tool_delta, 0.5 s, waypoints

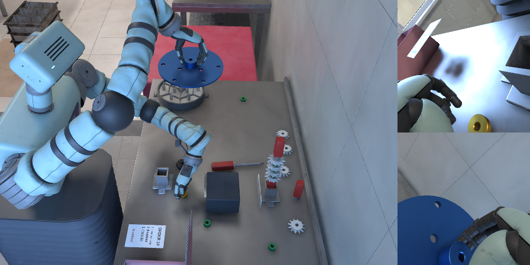R -21 587 897, 0 100 0, 100 0 9, 28, tips 12 17 104, 16 58 105, 4 58 105. L -54 1065 809, 0 100 0, 41 0 91, 31, tips 13 -9 93, 13 -70 95, 5 -36 62. Base. Camera 1089, 0 69 72, 100 0 0

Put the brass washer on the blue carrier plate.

R500500499500500500486t502526492i500481494m500490496 L500499520500500498495t500502499i500503497m500500498 B500500500
